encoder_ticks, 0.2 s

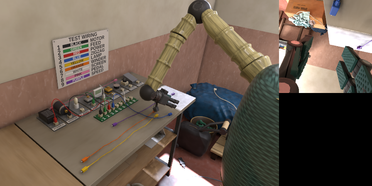R joints 123 25 26 120 -74 -95 5, 530 -342 99, -36 -78 -52, 91 -42 2, 55. Torso joints 680. Base. Camera 239 750 773, 36 -79 -50, -89 -46 7
3451,2328,2347,3411,1210,971,2103,55,680,0,0,2048

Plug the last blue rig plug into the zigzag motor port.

3428,2322,2341,3408,1198,978,2106,55,680,0,0,2048
